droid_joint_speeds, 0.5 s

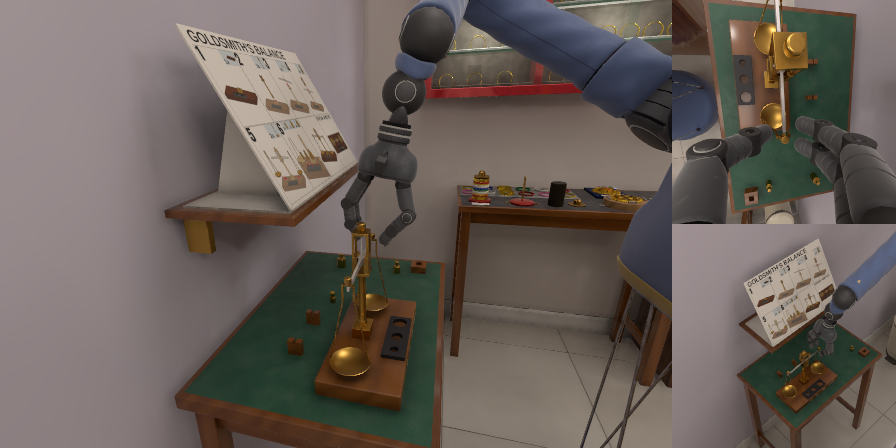R joints 129 28 -120 125 -60 10 -164, 663 -69 207, 21 6 -98, 96 -22 19, 29, tips 0 -27 176, 15 24 178, -15 25 178. Torso joints 607. Base. Camera 616 604 462, 17 -93 -33, -99 -16 -4

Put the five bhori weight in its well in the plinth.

[0.05, 0.02, 0.03, 0.02, -0.03, 0.06, 0.00, 0.80, 0.000, 0.000, 0.000, 0.000, 0.000, 0.000, 0.000, 0.000, 0.000, 0.000, 0.000, 0.000, 0.000]
